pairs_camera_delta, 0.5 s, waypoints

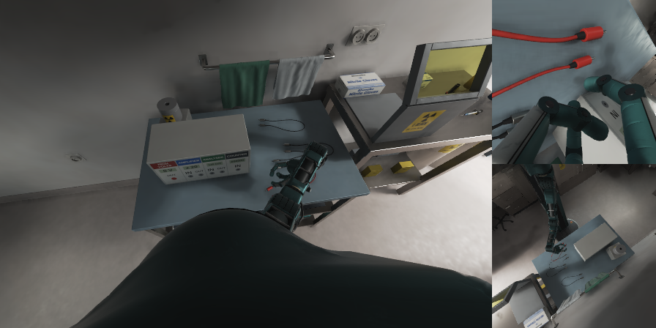R 132 69 835, -71 38 59, -70 -30 -64, 34, tips 0 29 106, 20 12 152, -20 12 152. Base. Camera 791, 0 -51 -86

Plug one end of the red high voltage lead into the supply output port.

position x=+10 y=+34 z=-27 rotation rx=-2.9 ry=-13.1 rz=-16.2 index index_x=+0 index_y=+0 index_z=+0 middle middle_x=+0 middle_y=+0 middle_z=+0
